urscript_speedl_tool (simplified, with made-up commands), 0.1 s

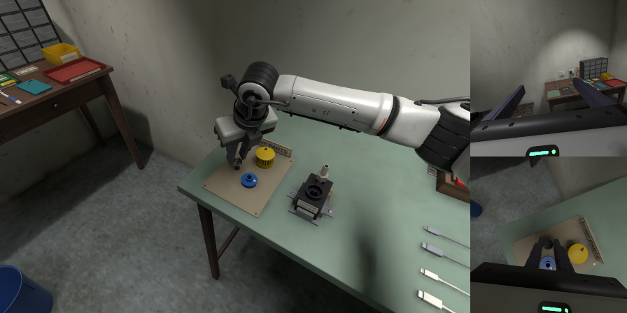R 4 438 441, -14 95 29, 90 0 43, 27. L -660 21 -70, -79 7 61, 61 0 79, 128. Base. Head -12 45. Camera 488, 0 71 71, 100 0 0

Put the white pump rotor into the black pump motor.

right: speedl(in_tool([0.000, 0.000, 0.000, 0.00, 0.00, 0.00]), a=5)
right: rq_move(206)
left: speedl(in_tool([0.000, 0.000, 0.000, 0.00, 0.00, 0.00]), a=5)
left: rq_move(0)
set_base([0.000, 0.000, 0.00])
set_head([0.00, 0.00])
